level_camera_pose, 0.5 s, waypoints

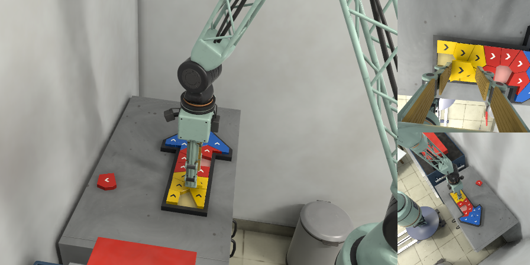R 45 800 870, 2 100 2, 15 -3 99, 60. Base. Camera 886, 5 60 80, 100 -8 0
R511700467502600502515497599060 B500500500

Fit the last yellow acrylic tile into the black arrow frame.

R508704456501600500513500599052
